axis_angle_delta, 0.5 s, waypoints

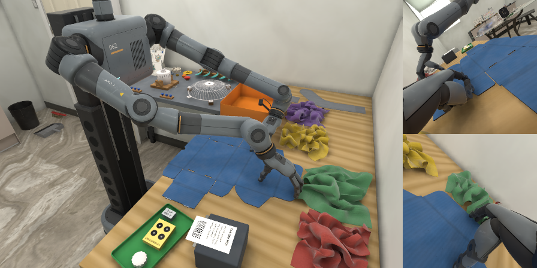R 746 -46 23, -5 -1 -100, 99 13 -5, 96, tips 17 -13 122, 29 106 123, 6 109 124, -18 106 121. L 612 173 -3, -13 -19 -97, 3 98 -20, 0, tips 35 -77 95, 30 -110 121, 6 -40 65, -13 -38 59. Base. Camera 828 -689 639, -42 72 -55, 88 48 -4

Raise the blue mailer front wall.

right position: 1.2 0.0 -0.4; rotation: 0.19 0.88 -0.44 0.8; thumb: 0.0 0.0 0.1; index: 0.0 0.0 0.0; middle: 0.0 -0.2 0.0; ring: -0.1 0.3 -0.1
left position: 0.0 0.2 -1.3; rotation: 1.00 -0.02 0.00 2.8; thumb: 0.0 0.0 0.0; index: -0.1 1.3 0.3; middle: 0.0 0.0 0.1; ring: 0.0 0.0 0.1
base: 0.0 0.0 0.0
